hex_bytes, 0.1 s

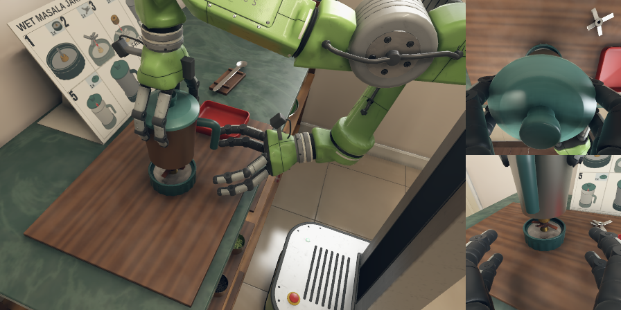R 13 489 468, -96 26 -1, -1 0 100, 118, tips 18 -67 147, 18 67 146, -18 67 147, -18 -67 147. L -87 391 467, 0 100 0, 38 0 93, 86, tips 19 51 146, 18 -51 146, -18 -51 147, -18 49 146. Base. Camera 568, 5 71 70, 100 -7 0

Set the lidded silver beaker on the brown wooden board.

8008008008008008000FF8008008008008008008008008008008008007F97AE7C27FF7FF8E87018008008008008008008008008008007F3800800800800
